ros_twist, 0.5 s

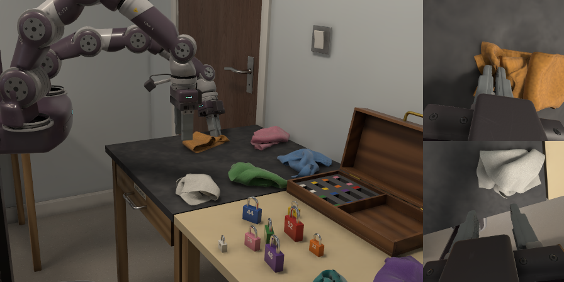R 471 -273 979, 1 0 -100, 17 -98 0, 50. L 638 127 841, 14 -41 -90, -79 -59 15, 8. Base. Camera 314 -1503 1363, 18 93 -31, 98 -18 2

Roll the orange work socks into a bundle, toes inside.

right_twist: {linear: {x: 0.000, y: 0.000, z: 0.000}, angular: {x: 0.00, y: 0.00, z: 0.00}}
right_gripper: {position: 0.050}
left_twist: {linear: {x: -0.010, y: -0.008, z: 0.049}, angular: {x: 0.12, y: -0.15, z: 0.07}}
left_gripper: {position: 0.008}
cmd_vel: {linear: {x: 0.000, y: 0.000}, angular: {z: 0.000}}
